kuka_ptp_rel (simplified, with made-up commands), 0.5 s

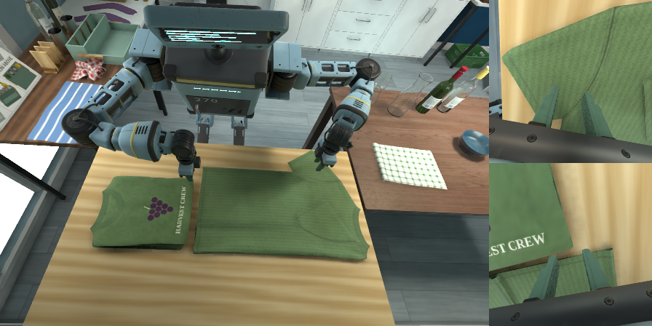R joints 112 31 -92 122 -97 88 1, 391 -90 83, 0 1 -100, -100 0 0, 35. L joints 106 102 -91 132 -96 78 -60, 301 455 73, 0 -1 -100, 100 -1 0, 35. Torso joints 387. Base. Camera 817 66 890, -52 6 -85, -2 100 9

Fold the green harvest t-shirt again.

R: PTP_REL {A1 -3.82, A2 -7.25, A3 -2.86, A4 2.14, A5 -5.45, A6 -0.46, A7 9.85}
L: PTP_REL {A1 -4.92, A2 12.17, A3 -4.85, A4 6.57, A5 -5.20, A6 -7.85, A7 -4.66}
